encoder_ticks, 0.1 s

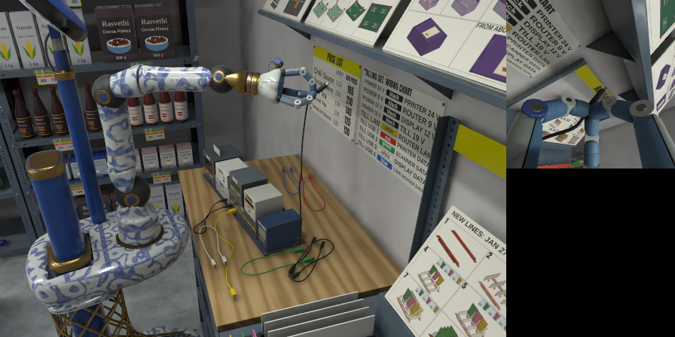R joints 13 -7 -20 96 -28 7 86, 522 -332 1484, 81 -58 -9, -47 -73 50, 0, tips 0 -9 134, 5 3 132, -8 6 134. Torso joints 567. Base. Camera -40 -1182 1790, 36 81 -46, 91 -42 -2
2190,1964,1819,3138,1725,2131,3024,0,0,-9,134,5,3,132,-8,6,134,567,0,0,2048

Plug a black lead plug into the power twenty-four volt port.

2089,1962,1730,3077,1818,2208,2918,0,0,-1,128,-3,-2,125,2,-1,125,567,0,0,2048
